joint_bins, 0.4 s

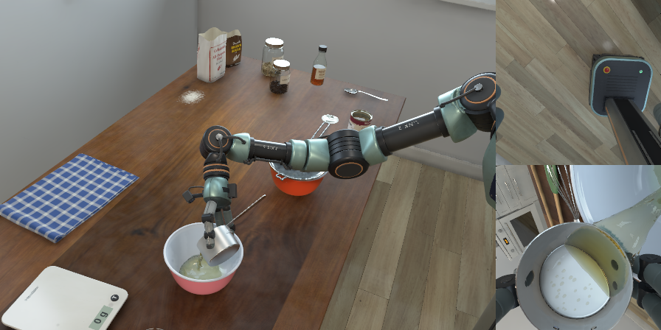R joints 41 27 55 -104 96 -60, 633 -292 160, 21 79 -57, -52 -41 -75, 71, tips 0 -48 145, 12 40 146, -12 41 146. L joints 13 121 139 -59 77 -48, 314 325 345, 0 0 -100, 0 -100 0, 126, tips 0 75 145, 12 -74 147, -12 -74 147. Torso joints 681. Camera 871 367 899, -32 -74 -60, -93 35 7

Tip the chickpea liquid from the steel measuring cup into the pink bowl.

128 133 97 174 115 135 113 128 128 128 128 128 128 128 128 128 128 128 128 128 128 128 255 128 128 128 128 128 128 128 128 128 128
